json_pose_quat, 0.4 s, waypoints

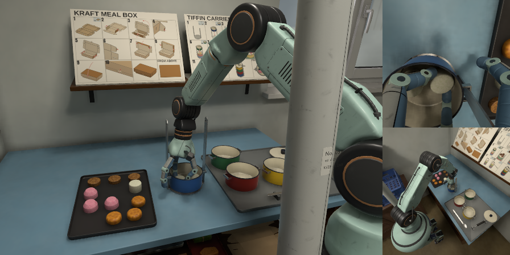R 471 211 44, -12 13 -98, 51 86 5, 64, tips 0 -26 147, 55 32 146, -26 16 148. Base. Camera -277 431 545, 88 -31 -37, -32 -95 3
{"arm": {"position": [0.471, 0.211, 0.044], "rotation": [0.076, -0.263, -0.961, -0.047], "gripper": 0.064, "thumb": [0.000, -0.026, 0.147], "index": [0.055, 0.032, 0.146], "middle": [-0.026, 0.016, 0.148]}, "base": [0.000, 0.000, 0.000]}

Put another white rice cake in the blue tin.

{"arm": {"position": [0.470, 0.211, 0.043], "rotation": [0.075, -0.263, -0.961, -0.047], "gripper": 0.066, "thumb": [0.000, -0.032, 0.147], "index": [0.057, 0.033, 0.147], "middle": [-0.029, 0.018, 0.148]}}
